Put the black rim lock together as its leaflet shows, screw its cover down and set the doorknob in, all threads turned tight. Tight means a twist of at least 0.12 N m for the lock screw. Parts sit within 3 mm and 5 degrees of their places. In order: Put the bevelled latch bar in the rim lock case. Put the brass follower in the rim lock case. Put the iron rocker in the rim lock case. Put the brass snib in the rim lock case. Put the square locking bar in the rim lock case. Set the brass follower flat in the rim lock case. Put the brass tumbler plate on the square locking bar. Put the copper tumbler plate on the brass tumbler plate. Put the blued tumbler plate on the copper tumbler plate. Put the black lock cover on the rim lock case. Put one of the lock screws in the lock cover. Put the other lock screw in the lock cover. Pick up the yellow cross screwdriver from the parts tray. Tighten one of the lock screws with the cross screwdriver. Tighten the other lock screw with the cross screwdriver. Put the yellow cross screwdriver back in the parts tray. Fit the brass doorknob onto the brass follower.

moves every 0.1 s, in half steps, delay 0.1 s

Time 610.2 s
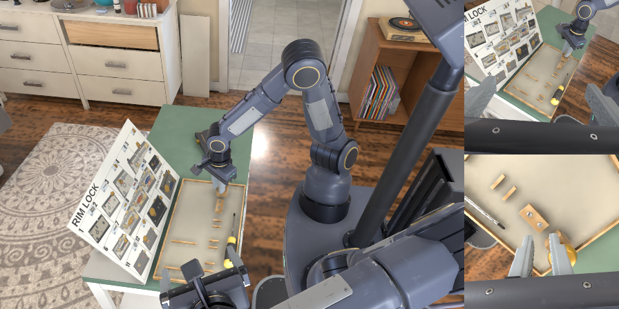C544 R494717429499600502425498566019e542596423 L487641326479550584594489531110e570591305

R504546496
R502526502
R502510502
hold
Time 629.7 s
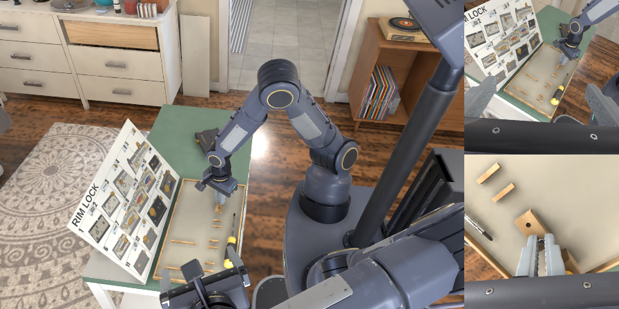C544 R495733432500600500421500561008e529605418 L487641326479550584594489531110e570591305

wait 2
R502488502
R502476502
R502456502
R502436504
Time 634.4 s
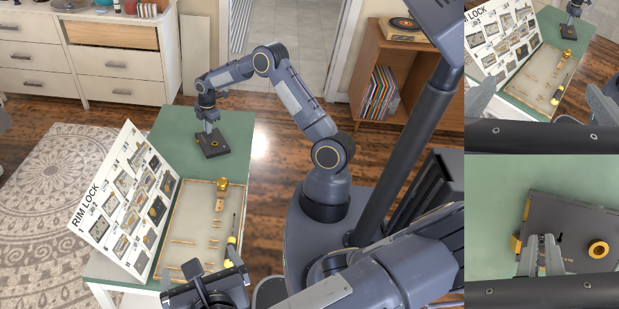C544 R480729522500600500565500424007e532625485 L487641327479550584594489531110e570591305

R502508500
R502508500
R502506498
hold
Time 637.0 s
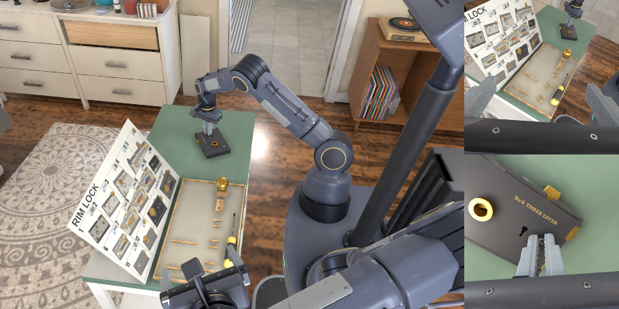C544 R481731522500600500417500556007e517628468 L487641327479550584594489531110e570591305

hold
R502498498500500500500
hold
hold
R502498498500500500510 L506502515500500500460
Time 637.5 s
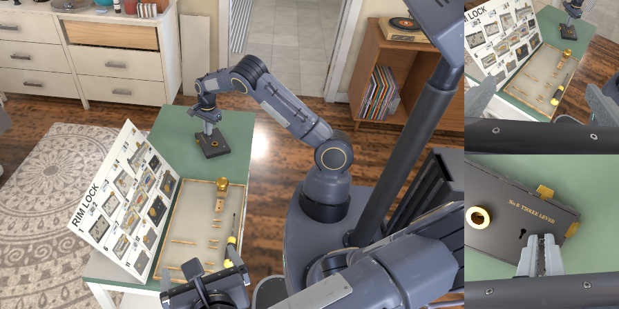C544 R481731522500600500420500561007e516629468 L487641327479550584594489531110e570591305

R502496498500500500506 L512506535498502500460
R502480498 L519516560494504501460
R502460498 L523530580490506501500
R503428494 L527550594484508504500
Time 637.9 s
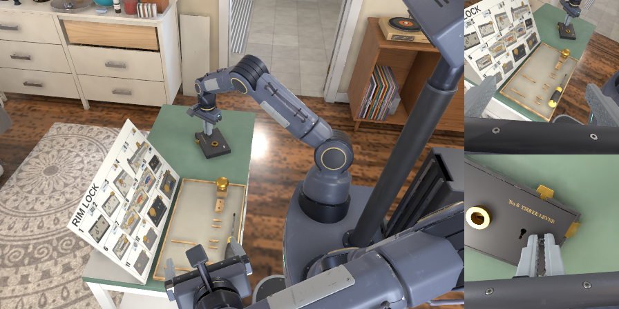C544 R481731522500600500421500561011e516628467 L488643334480552583595489530109e573591305

R504412483496500502531 L528566602478510504460
R504394463494500503500 L528576604476512503460
R506386445492498503500 L527582600476514503460
R506390427489498505500 L525588594476514503466
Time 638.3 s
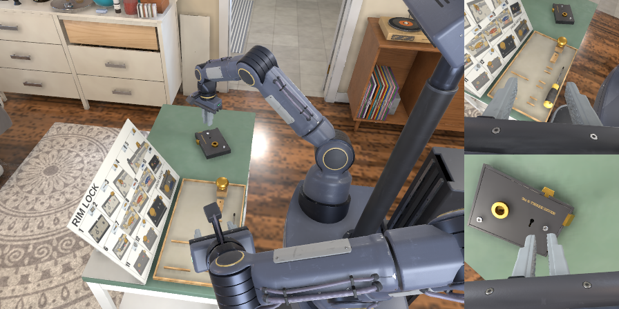C544 R481713518499600498421500561013e522618463 L493655354484562577597495524051e576592304

R507400415487500506500 L524590590474516503500
R509410400485500506500 L524596590474516503500
R510418390483498506500 L524600588474516501500
R509428386483498508500 L523602582476516501500
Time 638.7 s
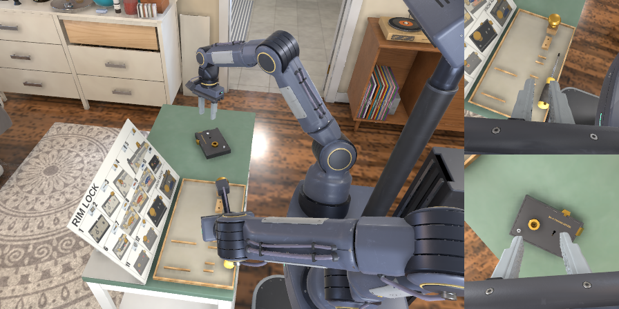C544 R482693502494599490420502560044e534603455 L498674373491575566599500513017e564592303

R509436384483500508500e569458470 L521602578478518500500
R509444380481500508500e570464476 L520606574478516500500
R510448374479498508500e573470484 L518612572480516500500
R510454374479498508500 L515614563482514500500
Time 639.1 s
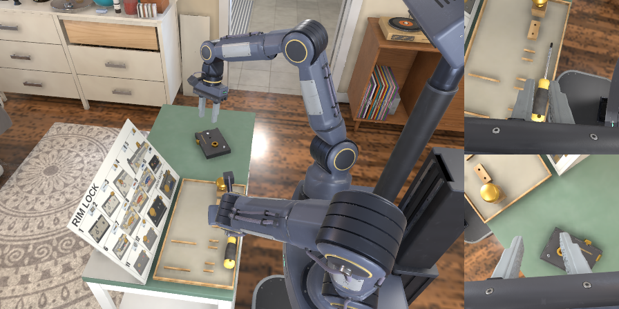C544 R483679478488597478420504559044e550594449 L502696390499585553600501501017e539594313

R510458372481498508500 L514618551484512500500
R509464368481498508500 L510604535488508499500
R511472368479498510500 L506582517494504501500
R511478364479498510500 L501556506
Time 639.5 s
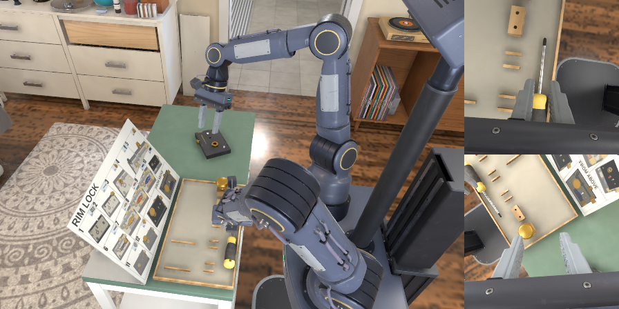C544 R485671452483592465418507557044e564590449 L505718401504590543600500492017e519601334

R511486368479500510500 L500534500
R510496392483500508500 L500514498500500500500
R509506417487500506500
R505512451492500503500
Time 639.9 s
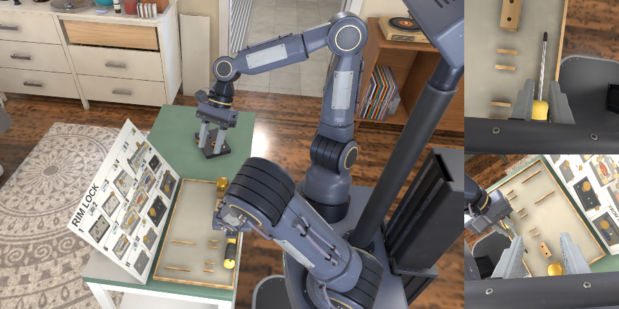C544 R487668427477585453418509556044e573589451 L505727402504590542600500491017e513606338

R503516472496498502500
R503510490
hold
hold
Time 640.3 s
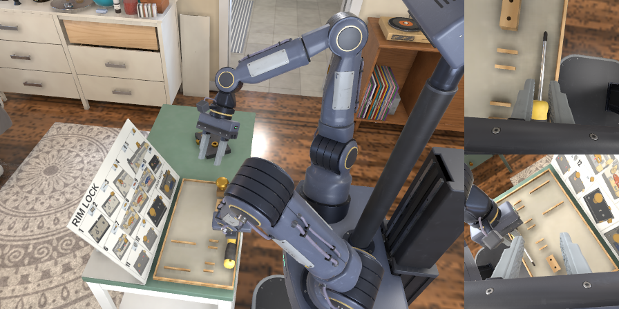C544 R487671420476583450417510555044e572589450 L505727402504591542600500491017e513606338

hold
hold
hold
L502498500
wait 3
L502508500500502500496
L502518500
L502526500
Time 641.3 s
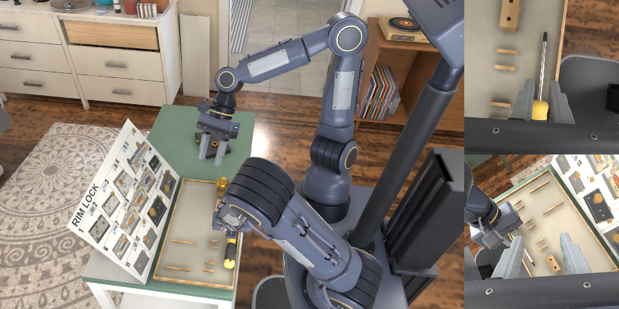C544 R487671420476583449417510555044e572589450 L505727402504591542600500491017e512607339

L504526500
L504524500
L502518498
L500514498
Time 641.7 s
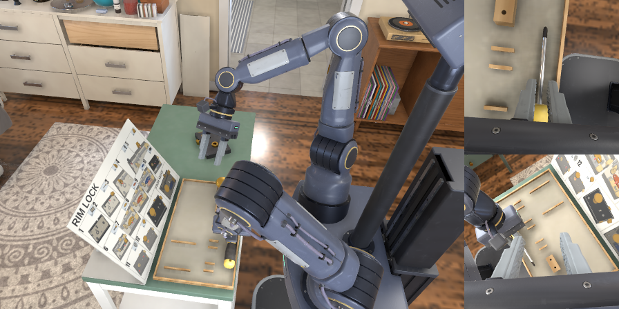C544 R487671420476583449417510555044e572589450 L506733402504591542600500490013e508610341

L500508500
L502504500
hold
hold
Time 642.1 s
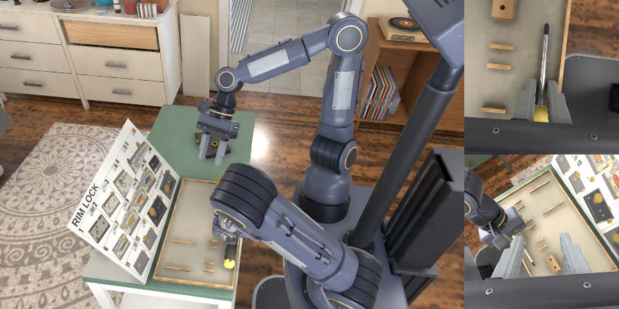C544 R487671420476583449417510555044e572589450 L505735402504591542600500491013e506612341

L502498500500500500487
hold
hold
hold
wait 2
